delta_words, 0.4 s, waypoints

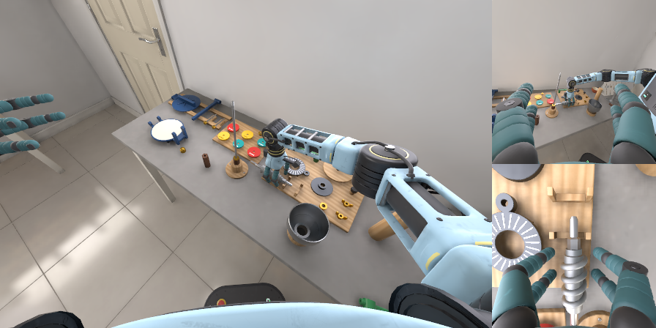R 127 623 414, 15 98 -11, -60 0 -80, 53, tips 19 -35 131, 19 35 131, -19 35 131, -19 -35 131. L -369 211 260, 91 7 40, 40 -26 -88, 112, tips 19 66 131, 19 -66 131, -19 -66 131, -19 66 131. Base. Camera 1442, 0 79 61, 100 0 0

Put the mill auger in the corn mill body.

R right 1 down 6 near 1 tipaway 0 close 3t500503500i500497500m500498500r500502500 L right 0 tipaway 0 B500500500
